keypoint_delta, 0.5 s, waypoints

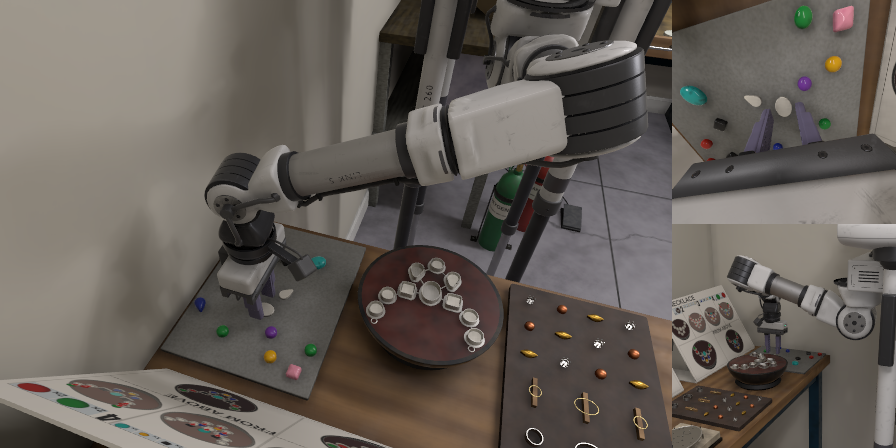R -108 555 389, 0 100 0, -32 0 -95, 32. Camera 590, 1 71 71, 100 -1 0

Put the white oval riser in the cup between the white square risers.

R502513500496500490503500511
